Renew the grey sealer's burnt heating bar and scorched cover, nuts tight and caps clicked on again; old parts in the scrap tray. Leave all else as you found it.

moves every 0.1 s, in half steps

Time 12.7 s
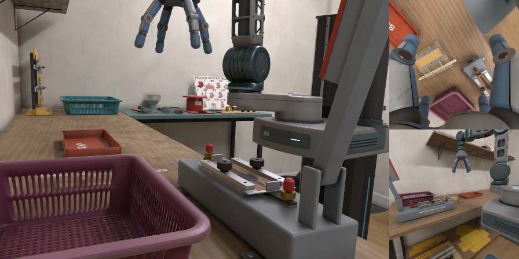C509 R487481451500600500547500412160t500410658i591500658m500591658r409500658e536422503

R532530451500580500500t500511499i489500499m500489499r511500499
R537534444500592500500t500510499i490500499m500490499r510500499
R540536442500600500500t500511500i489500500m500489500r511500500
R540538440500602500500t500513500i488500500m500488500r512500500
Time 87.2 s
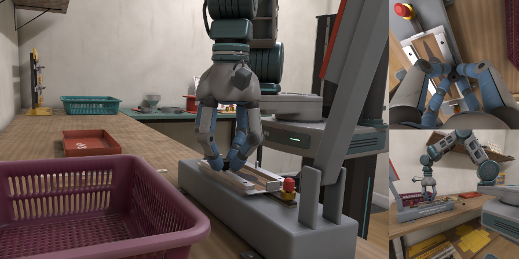C509 R512534384500600500418499557021t500479657i520500658m500520658r479500657e533432443

R502500500500396500500t500514494i483500490m500481490r518500491
R500500500500394498500
R500500500500394498500
R500498500500396500500i484500492
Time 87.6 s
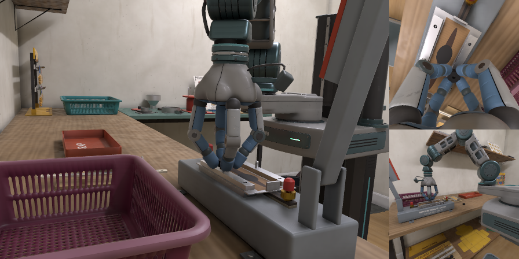C509 R512534384500600500400500492017t500482657i518500656m500518657r481500657e531433444

R500498500500396500500
R500500500500396500500
R500500500500394500500e492510509
R500500500500394500500
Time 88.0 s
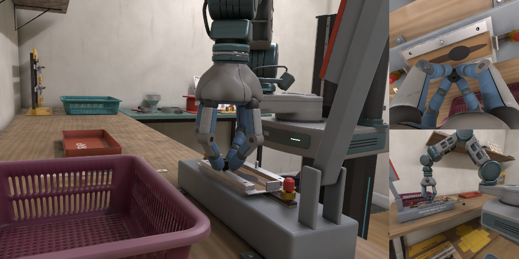C509 R512534384500600500435500424017t500482657i518500656m500518657r481500657e530434445

R500500500500396500500
R500500500500396500500
R500500500500396500500
R500500500500396500500
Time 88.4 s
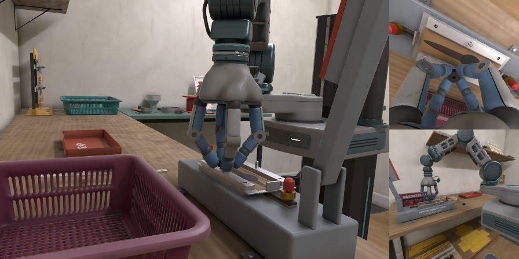C509 R512534384500600500517500401017t500482657i518500656m500518657r481500657e530435446

R500500500500394500500
R500500500500394500500
R500500500500396500500
R500500500500396500500
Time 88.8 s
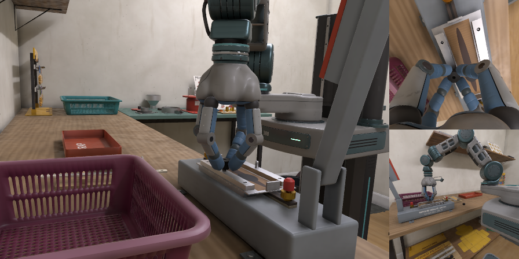C509 R512534384500600500576500435017t500481657i518500656m500518657r481500657e529436447

R500500500500394500500
R500500500500394500500
R500498500500396500500
R500496500500396500500
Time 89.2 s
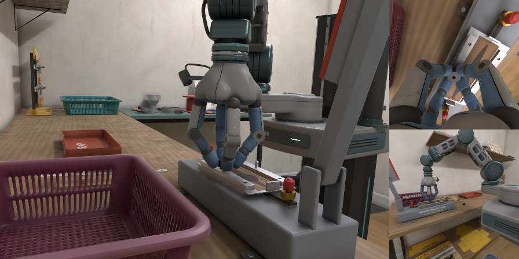C509 R512534384500600500598500517017t500481657i518500656m500518657r481500657e529437447

R500496500500396500500
R500496500500402500500
R500498500500438500500
hold
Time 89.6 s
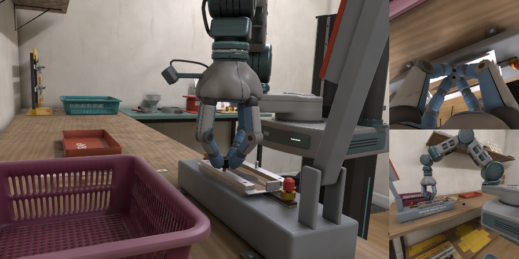C509 R512533384500600500568499574017t500481657i518500656m500518657r481500657e529437447

hold
hold
R499484504500506500500
R496468511500514500500t500512494i485500493m501482491
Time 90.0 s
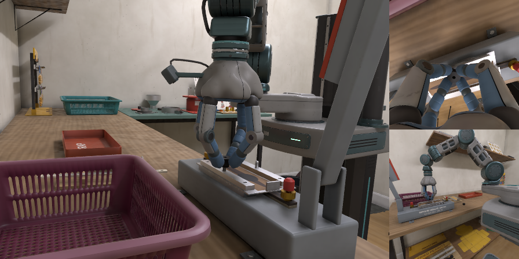C509 R512533384500600500567499574017t500481657i518500656m500518657r481500657e529437448

R485464538500536502500m501482491
R471472566500556500500m501482491e492476564
R463484587500570500500i485500492m501482491e488478575
R459494598500578500500m501482491
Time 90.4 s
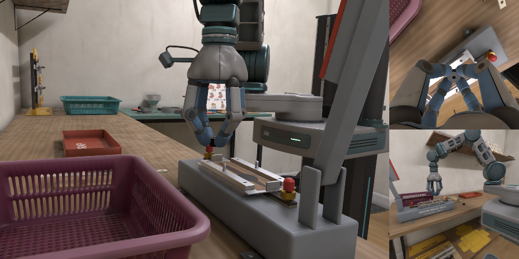C509 R507526397500600500590500543017t500482657i518500657m500518657r481500657e527432460

R458498602500580500500m501482491
R456500603500580498500m502482491
R456502603500580498500m502482491
R458502604502580498500m502482490
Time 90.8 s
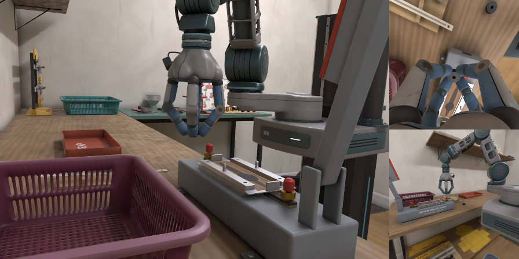C509 R497526419500600499599500484017t500482657i518500657m500518657r481500657e526427477

R458500602502580500500m502482490
R456500602502582500500m502482491
R456500602500582500500m502482491
R458502604500580500500m502482491
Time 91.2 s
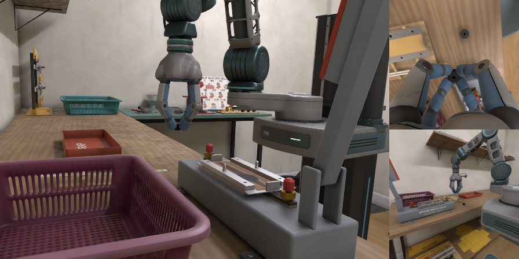C509 R488526441500600499572500430017t500482657i518500657m500518657r481500657e527424491

R458504604502580498500m502482491
R458512600502580498500m502482491
R463536589500580500500m502482491
R467560575500580500500m502482490
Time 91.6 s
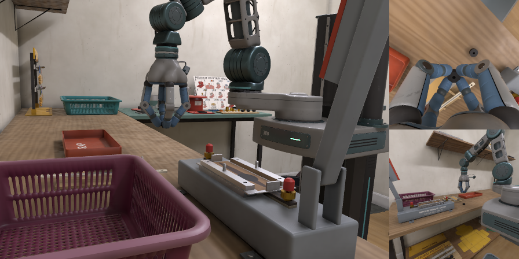C509 R479530463500600499519499402017t500482657i518500657m500518657r481500657e526424500

R478582549502578500500m502482490
R489592524502572500500m502482490
R498582508500552502500m502482491
R500560502500528502500m502482490e465524481
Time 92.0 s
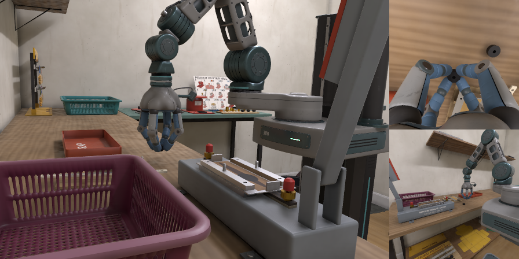C509 R476546470501600500471500404017t500482657i518500657m500518657r481500657e516428495

R500538500500510500500m502482490
R500524500m502482490
R500512498m502482490
Rm502482490
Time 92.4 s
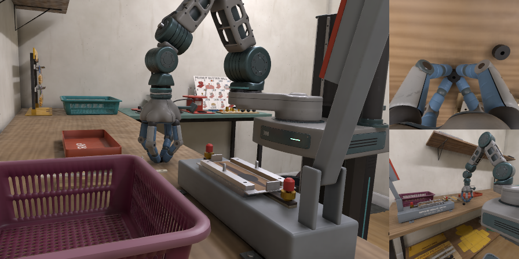C509 R476554470501600500464500407017t500482657i518500657m500518657r481500657e512431494

Rm502482490
Rm502482490
Rt500509495i489500494m502487493r512500494
Rt500503498i496500498m501495498r504500498
Rt500499500i501500500m500501500r499500500
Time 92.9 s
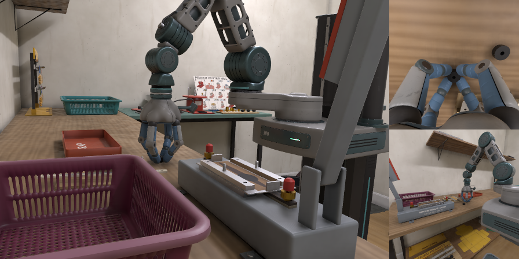C509 R476554470500600500464500407019t500481657i519500657m500519657r481500657e512431494

Rt500497500i503500500m500503500r497500500
Rt500495500i505500500m500505500r495500500
Rt500494500i507500500m500507500r493500500
Ri505500500r495500500
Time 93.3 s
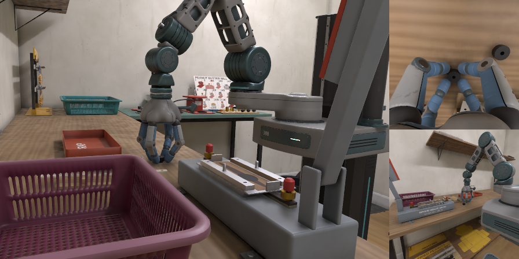C509 R476554470500600500464500407030t500475657i525500657m500524657r475500657e512431494

Rm500503500
R500496500
R500482500500502500500i500500501r500500501
R500466500500506500500
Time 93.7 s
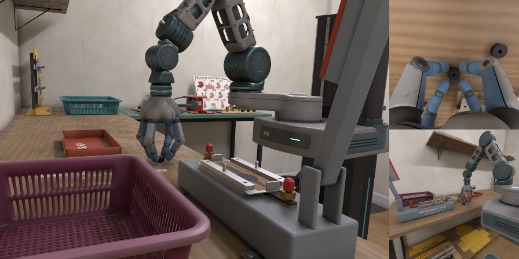C509 R476551470500600500463500407034t500473657i526500657m500526657r473500657e513430494

R502442500500518500500
R503424496500528500500
R508412481500538500500
R516410460500544500500
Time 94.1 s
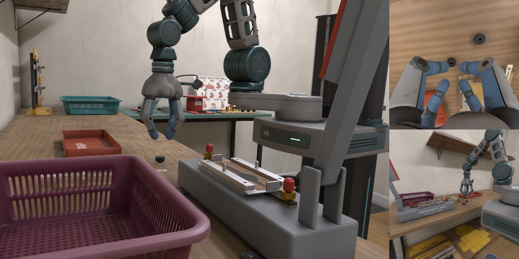C509 R477537468500600499446499416034t500473657i526500658m500526657r473500658e523425499

R527430432502546498500
R535456411502546498500
R540482400500546498500
R544494398498544500500
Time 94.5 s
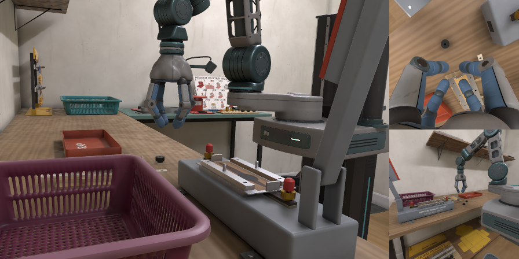C509 R485526448500600500418500442034t500473657i526500658m500526657r473500658e528423493

R544500397500544500500
R544500397500546500500
R542500396498546500500
R542500398498546500500
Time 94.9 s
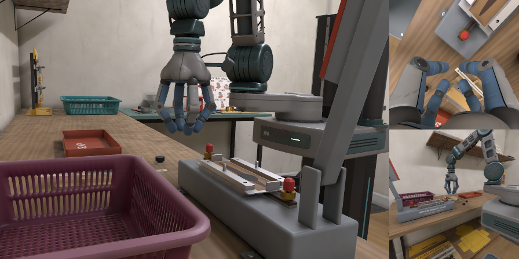C509 R495526426500600500404500473034t500473657i526500658m500526657r474500658e529424479

R542500396500544500500
R544500397500544500500e503514429
R544500398498546500500
R542500400498546500500
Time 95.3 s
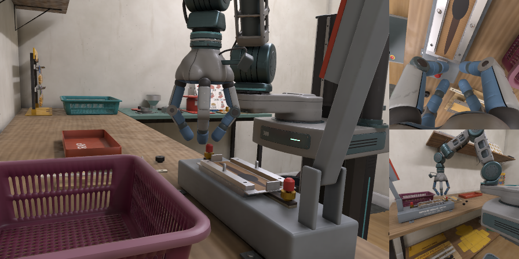C509 R504526404500600501400500507034t500473657i526500658m500526657r474500658e530426463

R542502400498544502500
R540506408500540502500
R530510430498532500500
R519514453498522500500
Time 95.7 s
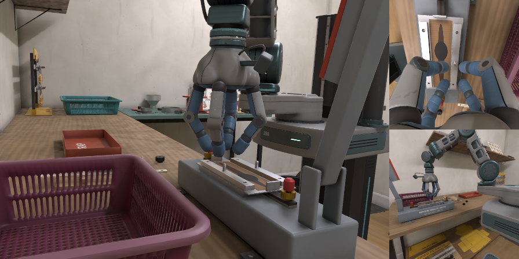C509 R512528386500600501406500533034t500473657i526500658m500526657r474500658e533430448

R508508477498512500500
hold
hold
hold
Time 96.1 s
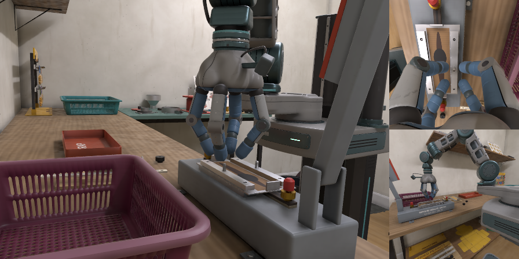C509 R512529384500600500407500536034t500473657i526500658m500526657r474500658e533431445

R500514502
R500528502
R500528502
R500522500
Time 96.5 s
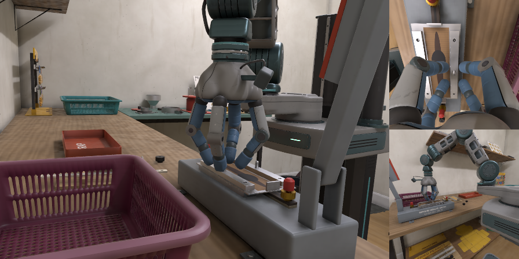C509 R512534384500600500407500536034t500473657i526500658m500526657r474500658e533432444

R500518500
R500516500
hold
hold
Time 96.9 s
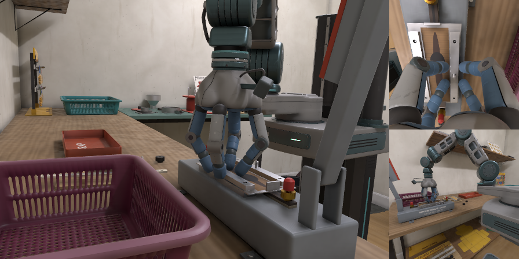C509 R512536384500600500407500536034t500473657i526500658m500526657r474500658e532433442

R500500500
hold
Rt500504501i494500500m500495500r506500500
hold
Rt500505500i494500500m500495500r506500500
Rt500506500i494500500m500495500r506500500
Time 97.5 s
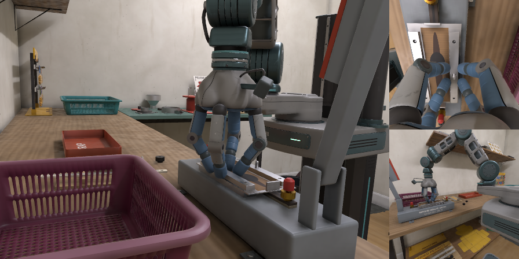C509 R512536384500600500407500536026t500477658i522500658m500522658r478500658e532433442

Rt500506499i499500499m500495499r501500499
Rt500503499i493500497m500495498r507500497
Rt500504497i489500495m500492496r510500495
hold
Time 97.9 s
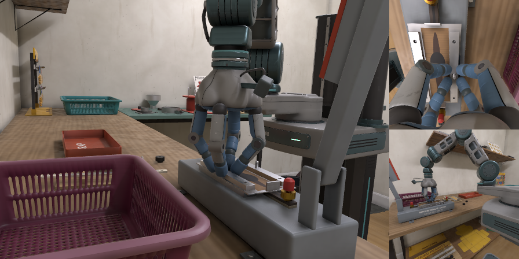C509 R512536384500600500407500536016t500482657i517500657m500517656r483500656e532433442

Rt500504498m500493497r508500497
Rt500504499i492500497m500494498r508500497
Ri491500496m500493497r509500496
Rt500505498i490500495m500492496r510500495
Rt500506497i489500494m500490495r512500494
R500498502i488500494m500489495r513500494
R500490502t500507496i486500493m500488494r514500493
R500482500t500508496i485500492m500487493r515500492
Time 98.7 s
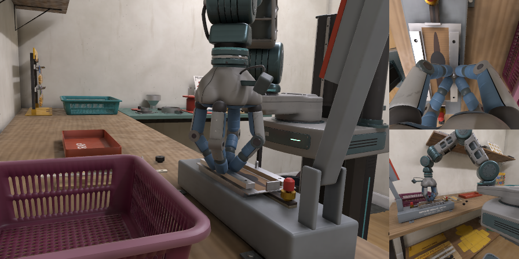C509 R512535384500600500407500536014t500483656i516500657m500517656r483500657e532433443

R500478500i484500491m500486492r516500491
R500476500t500509496i483500491m500485492r517500491
R500476500t500510495i482500490m500483491r518500490
R500484500t500511494i481500489m500482490r520500489
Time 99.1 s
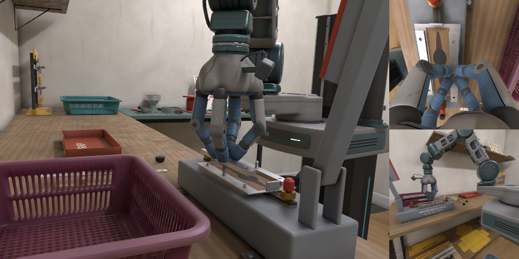C509 R512530384500600500407500536014t500483656i516500657m500517656r483500657e533431445

Rt500512494i480500488m500481489r521500488
hold
hold
R493488517
R483476537
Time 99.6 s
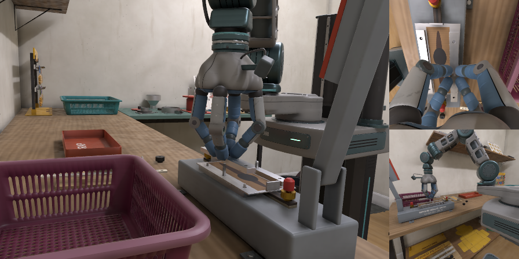C509 R512529385500600500407500536014t500483656i516500657m500517656r483500657e533430446

R471478566
R461488586
R457496598
R456498602
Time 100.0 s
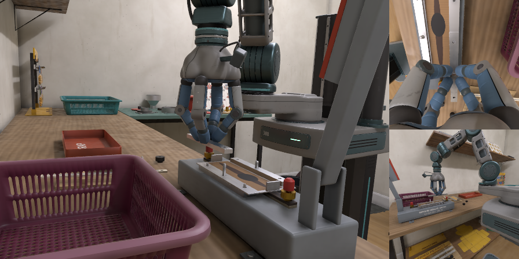C509 R504526402500600499407500536014t500483656i516500657m500517656r483500657e531426460

R456500600
R456500600e488490571
R454500601e489492569
R454500601e494494564
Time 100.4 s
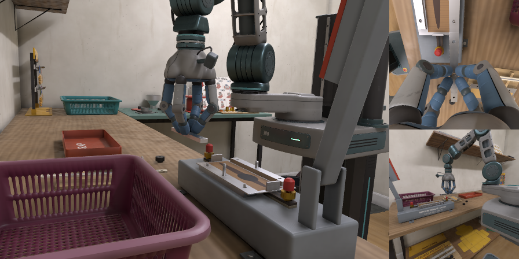C509 R494526424500600499407500536014t500483656i516500657m500517656r483500657e529424476

R456502600e496496560
R456502600
R454500601
R454500599
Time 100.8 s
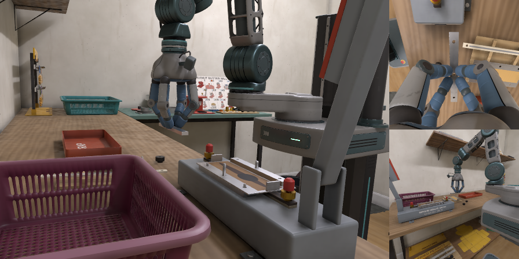C509 R486526444500600499407501536014t500483656i516500657m500516656r483500657e529423489

R455500597
R456500600
R456500600
R456500600
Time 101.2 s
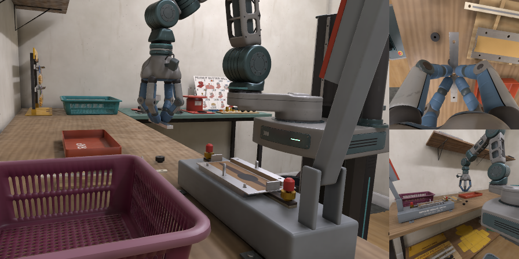C509 R475526468500600499407501536014t500483656i516500657m500516656r483500657e528423499

R454502599
R454502599
R456504600
R457510598
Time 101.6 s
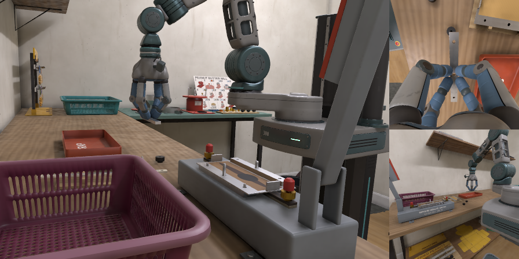C509 R465527490501600499407501536014t500483656i516500657m500516656r483500657e524424507

R461532588
R465558575
R478582549
R489592524e443530509
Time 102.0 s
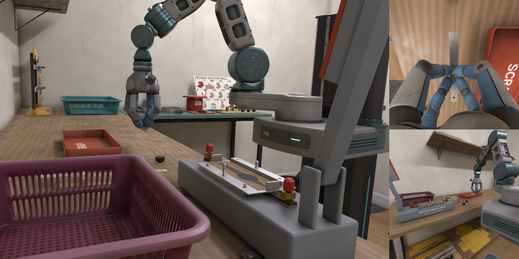C509 R458538506501600499407501536014t500483656i516500657m500516656r483500657e513428512

R498580508e455528503
R500558500e466522497
R501538496e476514495
R500524498
